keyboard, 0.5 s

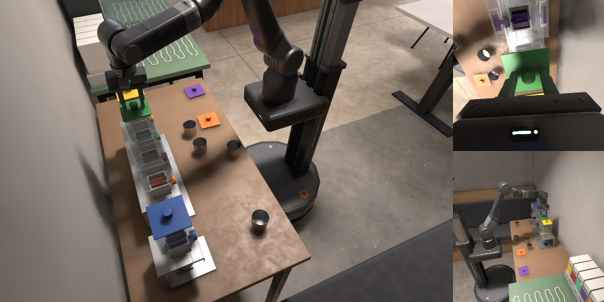R -304 586 699, -6 100 -1, -94 -6 -34, 44. Base. Camera 912, -1 76 65, 100 1 0

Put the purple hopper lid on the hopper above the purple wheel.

> d2 r24 w7 e1 x1
